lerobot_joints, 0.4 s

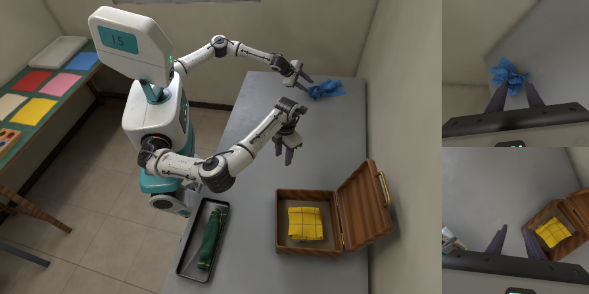R joints 115 35 -105 82 110 -93 16, 519 -207 207, 0 0 -100, 48 -88 0, 46. L joints 95 37 -110 65 68 -43 1, 756 321 95, 68 8 -73, -48 -71 -52, 43. Torso joints 311. Base. Camera 380 -800 1052, -9 63 -77, 99 -3 -15
{"right_j1.pos": 115.0, "right_j2.pos": 34.8, "right_j3.pos": -104.7, "right_j4.pos": 81.5, "right_j5.pos": 109.9, "right_j6.pos": -93.3, "right_j7.pos": 16.1, "right_grip.pos": 36, "left_j1.pos": 94.8, "left_j2.pos": 36.9, "left_j3.pos": -109.7, "left_j4.pos": 64.9, "left_j5.pos": 68.2, "left_j6.pos": -43.0, "left_j7.pos": 0.7, "left_grip.pos": 34, "t1.pos": 310.6, "forward.pos": 0.0, "left.pos": 0.0, "turn_left.pos": 0.0}

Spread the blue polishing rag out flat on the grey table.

{"right_j1.pos": 115.0, "right_j2.pos": 31.3, "right_j3.pos": -103.2, "right_j4.pos": 85.8, "right_j5.pos": 111.0, "right_j6.pos": -91.9, "right_j7.pos": 13.5, "right_grip.pos": 36, "left_j1.pos": 95.8, "left_j2.pos": 37.0, "left_j3.pos": -113.3, "left_j4.pos": 67.5, "left_j5.pos": 66.1, "left_j6.pos": -40.8, "left_j7.pos": -7.1, "left_grip.pos": 34, "t1.pos": 311.3, "forward.pos": 0.0, "left.pos": 0.0, "turn_left.pos": 0.0}
